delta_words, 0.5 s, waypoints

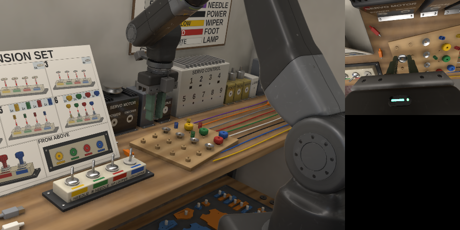R -5 396 1070, 0 100 0, 68 0 73, 26. Base. Camera 492, 4 34 94, 99 -11 0

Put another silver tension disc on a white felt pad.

R left 39 up 3 near 157 tipaway 0 close 12 B500500500
